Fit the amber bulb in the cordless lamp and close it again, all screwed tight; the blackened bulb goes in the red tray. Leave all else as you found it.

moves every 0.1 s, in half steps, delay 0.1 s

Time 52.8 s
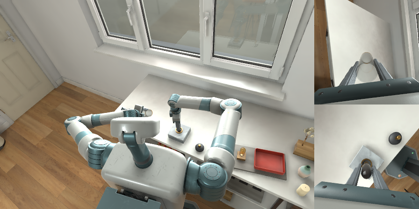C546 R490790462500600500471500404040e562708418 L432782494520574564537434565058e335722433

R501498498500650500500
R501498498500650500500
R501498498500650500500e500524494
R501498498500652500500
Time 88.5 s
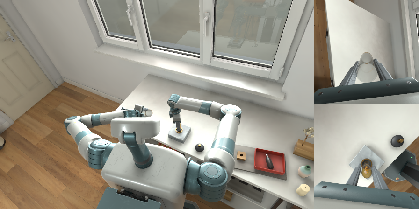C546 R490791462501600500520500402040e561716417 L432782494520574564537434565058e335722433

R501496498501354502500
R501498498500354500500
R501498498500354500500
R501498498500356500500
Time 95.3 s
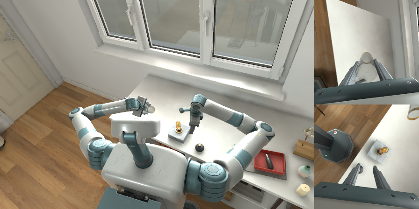C546 R514767434477597509513494599050e598726384 L441761488517583553543445572058e346714444

R580528430506518544500 L566424462476506511500
R568546456506520550500 L584438453471508515500
R557564480506520550500 L608454440463510517500
R545576496505518548500 L625470429457512518500e668474573
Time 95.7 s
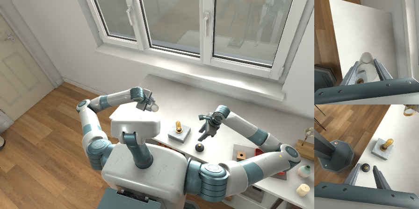C546 R525773425454588515524496597050e612733354 L453751482513591539549460577058e362709455

R532580503505516540500 L639480419454514519500e677456566
R522578504504512530500 L642486416452514520500e678436556
R513562502504508520500 L635494420455512517500e665434540
R504544501 L621502428462510513500e648456524
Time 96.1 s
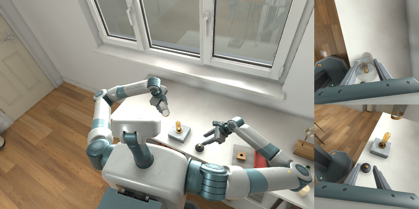C546 R529784426440578520531500595050e613737341 L473749471505598516557484580058e383704463

R500526500 L594514444473508508500
L570522459483506505500
L542522473
L524518483
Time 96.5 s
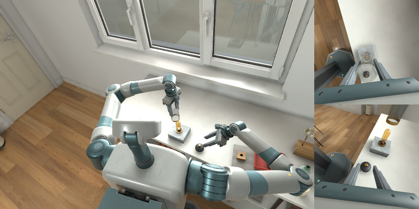C546 R530788426438576521532500595050e613739337 L488752463500600501561499579058e403699466

L512510490
hold
hold
hold
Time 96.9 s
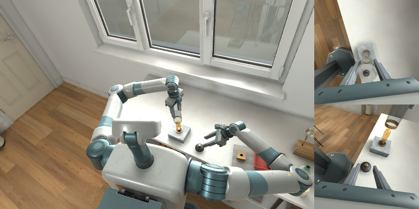C546 R529789426438576521532500595050e612739337 L491754461500600500561500579058e407701466

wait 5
R496498499 L494498500
R494498500
hold
hold
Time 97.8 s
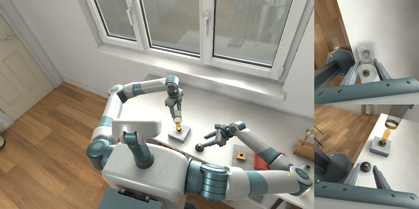C546 R529789426438576521532500595050e612740337 L490754462500600500561500579058e407701466

hold
hold
L498508499
L498522499
L498550499
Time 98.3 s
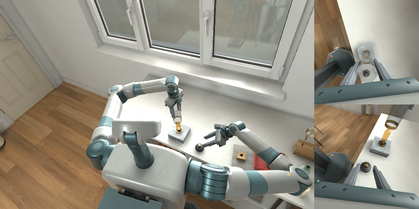C546 R529789426438576521532500595050e612740337 L490755462500600500561500579058e406702466

L498576499
L498598499
L498608499
L496600499
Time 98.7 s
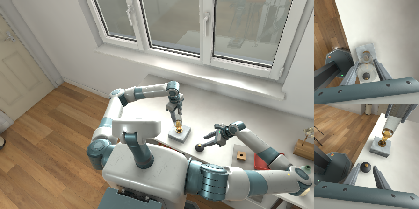C546 R529789426438576521532500595050e612740337 L490767462500600500561500579058e406707465

L498586499
L495562497e498530492
L497542497
L498524499
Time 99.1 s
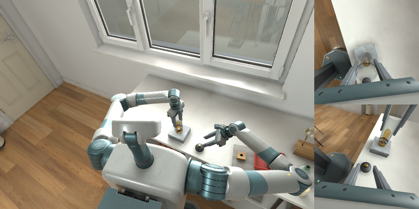C546 R529789426438576521532500595050e612740337 L490781462500600500561500579058e405716463

L498514499
hold
hold
L498510499498546501500
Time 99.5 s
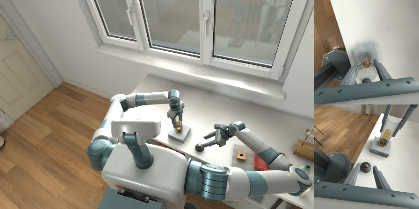C546 R529789426438576521532500595050e612740337 L490782462500600500561500579058e405716463

L498510499500592500500
L498510499500628500500
R498496499 L498500499500644500500e504472507
L498500499500650500500
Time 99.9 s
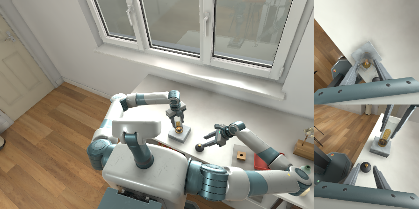C546 R529789426438576521532500595050e612740337 L490783462500600500590500543058e405716463

L498500499500652500500
L498500499500652500500
L498500499500652500500e504476505
L498500499500652500500
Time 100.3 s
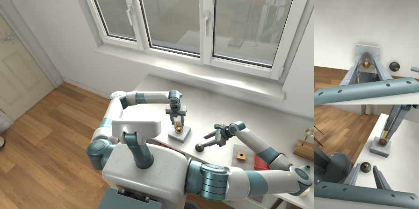C546 R529789426438576521532500595050e612740337 L490783462500600500588500453058e405710464

L498500499500652500500
L499500498500652500500e505476505
L499500498500652500500
L499500498500652500500
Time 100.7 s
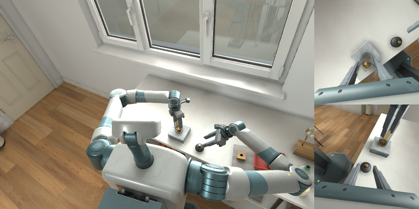C546 R529789426438576521532500595050e612740337 L490783462500600500525500403058e406706465

L499500498500652500500
L499500498500652500500e505480503
L499500498500652500500
L499500498500652500500
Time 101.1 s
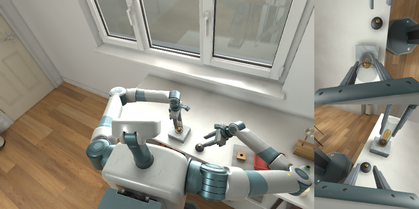C546 R529788426438576521532500595050e612739337 L490783462500600500445500416058e406703466

L498500499500652500500e505482503
L498500499500652500500
L498500499500654500500
L498500499500654500500e502486501
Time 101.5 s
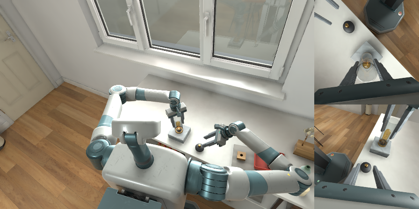C546 R529789426438576521532500595050e612740337 L490783462500600500401500484058e407700466

L498500499500652500500
L498500499500652500500
L498500499500652500500e509482502
L498500499500652500500
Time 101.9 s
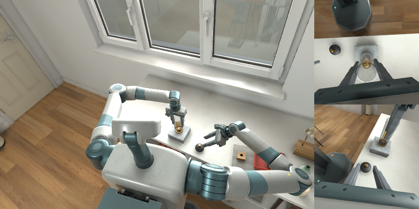C546 R529789426438576521532500595050e612739337 L490783462500600500422500563058e407698466

L498500499500644500500
L498500499500606500500
L498500499500562500500
hold
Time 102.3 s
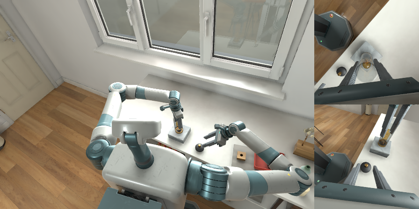C546 R529789426438576521532500595050e612740337 L490783462500600500474500597058e407696467

hold
hold
hold
L498502499500500500510
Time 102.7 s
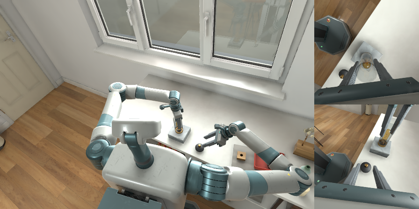C546 R529789426438576521532500595050e612740337 L490784462500600500478500598058e407696467

L498502499500492500509
L498500499500454500500
L498496499500414500500
L498496499500382500500e502506499
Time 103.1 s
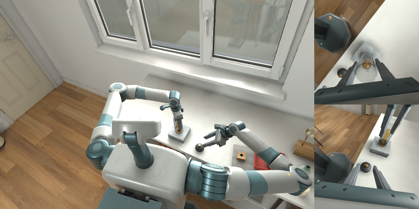C546 R529789426438576521532500595050e612740337 L490784462500600500460500592067e407697466

L499498498500366500500
L498498499500360500500
L499498498500358500500
L498498499500358500500
